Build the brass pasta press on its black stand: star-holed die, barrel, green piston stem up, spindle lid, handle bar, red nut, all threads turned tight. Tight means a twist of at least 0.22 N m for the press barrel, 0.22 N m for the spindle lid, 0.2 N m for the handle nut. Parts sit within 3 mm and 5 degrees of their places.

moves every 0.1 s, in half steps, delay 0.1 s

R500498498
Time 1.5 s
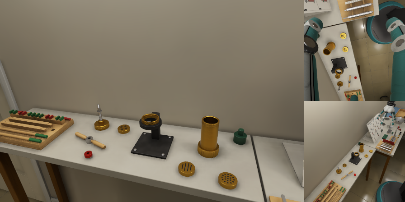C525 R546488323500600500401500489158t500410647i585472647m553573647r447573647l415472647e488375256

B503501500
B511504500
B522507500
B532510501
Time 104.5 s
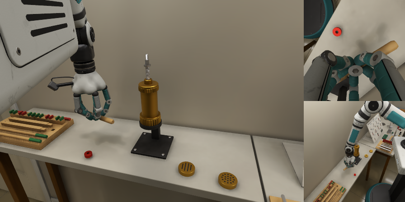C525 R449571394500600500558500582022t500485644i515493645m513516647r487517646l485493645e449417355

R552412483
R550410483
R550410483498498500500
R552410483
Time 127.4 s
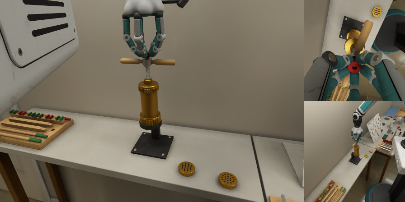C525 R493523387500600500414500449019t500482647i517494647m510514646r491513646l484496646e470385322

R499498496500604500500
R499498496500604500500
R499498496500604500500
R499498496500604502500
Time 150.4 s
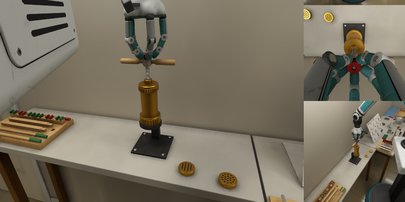C525 R493524387500600500469500595022t500481648i517494648m511515648r489515648l481494648e470386323

Rt500514492i483506489m488484489r512483488l521507488
Ri483506489
R499498496500526500500
R499498496500566500500
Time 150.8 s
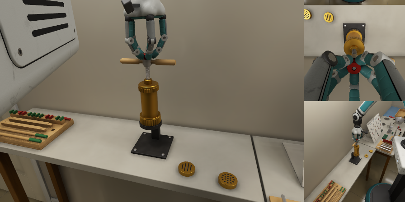C525 R493524387500600500472500596019t500482647i516494646m510514646r490514647l483495647e470386323

R500498498500590500500i483506490l520505489
R500498498500596500500
R499498496500596500500
R499498496500596500500
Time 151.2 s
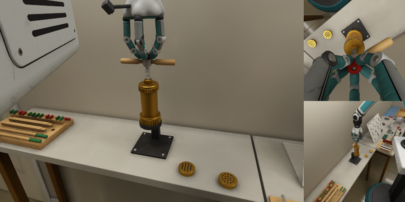C525 R493524387500600500538500593019t500482647i516494646m510514646r490514647l483495647e470386323

R499498496500598500500
R499498496500598500500
R499498496500596500500
R500498498500596500500i483507490m488485489l520504489
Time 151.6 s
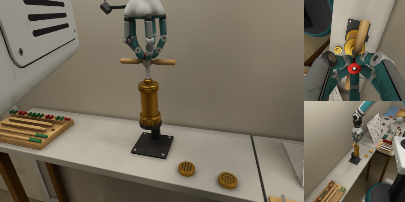C525 R494524387500600500590500543019t500483646i516494646m510514647r490514647l483495647e470386323

R498498498500598500500
R497498497502598500500
R499498496502588500500
R500498498500574500500r510483489l520503489
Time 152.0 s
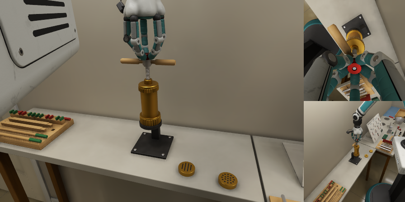C525 R493524387500600500596500471019t500483646i517494646m510514647r491515647l483496647e470386323

R498498498500558500500
R500498498500546500500
R500498498500530500500i483509489r508482489l520502489
hold
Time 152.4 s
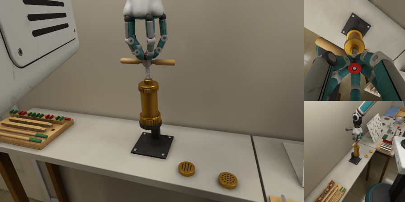C525 R493524387500600500576500435019t500483646i516493646m512513647r492515647l483496647e470386323

Ri484511489m485487489r506481489
hold
hold
Rt500519489i476514482m481479482r512474482l528504482
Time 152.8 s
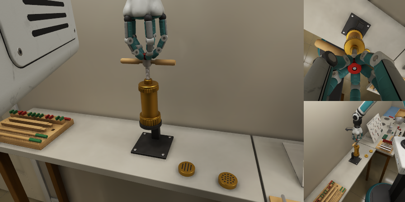C525 R493524387500600500575500433019t500483646i516493646m511514647r492515647l483495647e470386323

Rt500520487i474514479m480477479r513473479l530505479
R500498498500510500500t500520487i473514479r513472479
R499498496500522500500i474514480l527511480
R499496496502530500500i473514479m480476478r513471478l527513479
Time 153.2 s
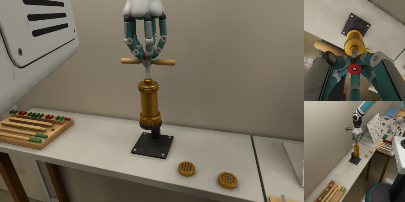C525 R493524387500600499571499430018t500484646i516494646m510514646r492515647l486491646e470386323

R499496496502534500500t500520487m480475477r513470477
R499498496500534500500
R499498496500532502500
R500496498500532502500i473516478m478476477l528513478
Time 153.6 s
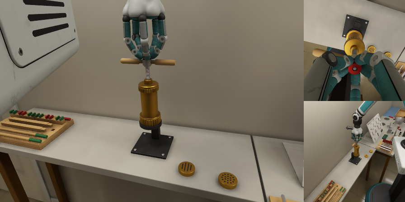C525 R493524387500600500555500416018t500484646i516493646m511513646r492515646l485493646e470386323

R499496496500534500500
R499498496500524500500t501520487i474518478r510468477l528511478
R499498496500512500500
Rt501520487i474519478m476478477r508466476l529508478
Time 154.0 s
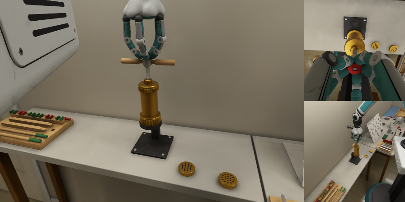C525 R493524387500600500536500407018t500484646i515492646m513512646r494517646l485495646e470386323

hold
hold
R499496496500506500500t501520487i474520478m475478477r508466476l530509478
R499496496500516500500
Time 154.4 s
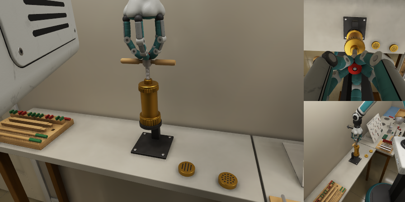C525 R493524387500600500534500406018t500484646i516494646m513512646r494516646l485495646e470386323

R499498496500516500500t501521487i473514478m474478476r507465476
Rt501521487i471509479l530511478
Rt501523486i474498484m477477477l529513478
Rt501523486i474496485m478476477l529515477
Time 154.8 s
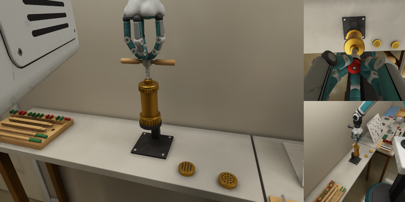C525 R493524387500600500527500404018t500482646i516507643m508514646r492514646l485493646e470386323

Rt501522486m487476481r510470478l527513479
R502496500500502500500t501510495i485497493m499489495r509494494l512507492
R503498497500504500500t500497501i498499499m511506507r505512504l496502502
Ri498498499m512507507r503515506l494501502
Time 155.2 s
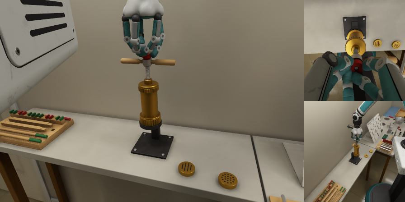C525 R493524387500600500526500403014t500484646i519509644m490511638r486497640l491488644e470386323

R505498495t500496501i498498499r503514505l494501502
Rm510504505r503509503l496502501
Rt500498500i499499499m505502502r501505501l497502501
R502492500t500495499i503496499m508504501r500508500l493501500
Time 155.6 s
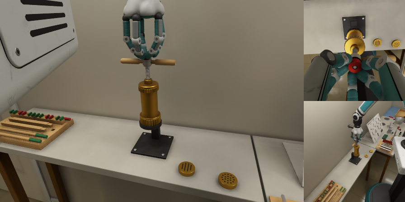C525 R493524387500600500525500403022t500480647i519507644m501519644r487512646l484490647e470386323

R500480498t500491499i508490501m511507501r497513500l488500499
R499472496500498500500t500490500i511486502m514507502r495516500l487499500
R499468494t500489500i512488502m513507501r493511500l488498500
R497470488t500490501i511491502m511507501r493508501l489497501
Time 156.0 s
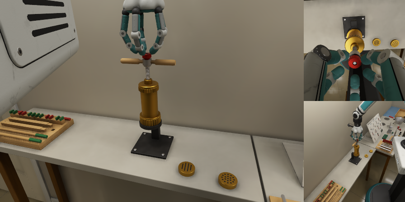C525 R493520387500600500526500403043t500470646i527496645m514525646r484525646l473491646e469385321

R493480475t500489500i511494501m508508500r493507500l489497500
R487486460t500489500i511494500m508509500r493508500l489496500
R484484444t500490500i511495500m507509500r493509500l490497500
R479482433t500494500
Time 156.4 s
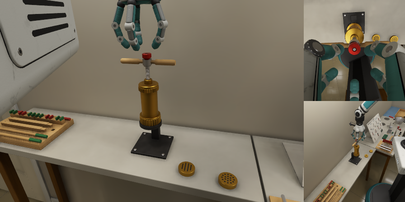C525 R491516381500600500526500403069t500456647i540488646m524534646r476534646l460487647e467381315

R478482427l496499500
R479484431500500500500
R481486439
R485488450
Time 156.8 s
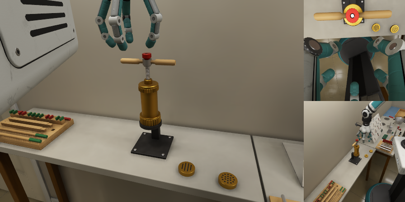C525 R486512366500600500526500403080t500452647i546485646m528539646r472539646l455485647e462376302

R490492463
R493494479
R498498492
hold
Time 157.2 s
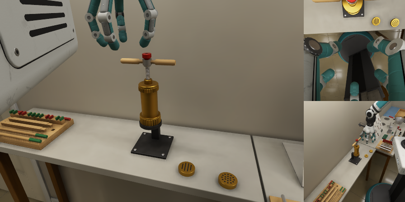C525 R484510359500600500526500403080t500452647i546485646m528539646r472539646l455485647e460374294

hold
hold
hold
hold
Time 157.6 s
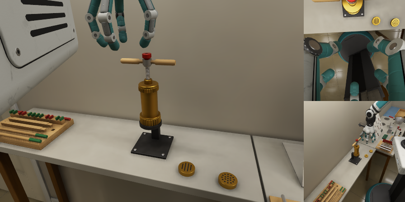C525 R484511359500600500526500403080t500452647i546485646m528539646r472539646l455485647e460374294

hold
hold
hold
hold
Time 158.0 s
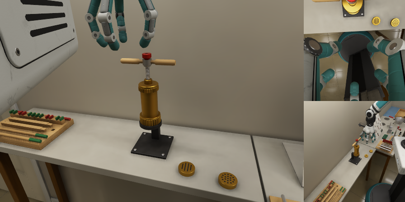C525 R484511359500600500526500403080t500452647i546485646m528539646r472539646l455485647e460374294

hold
hold
hold
hold
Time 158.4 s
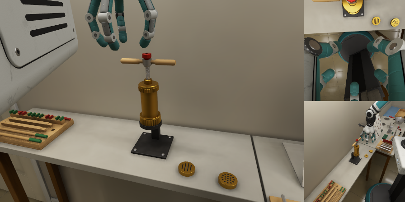C525 R484511359500600500526500403080t500452647i546485646m528539646r472539646l455485647e460374294

done
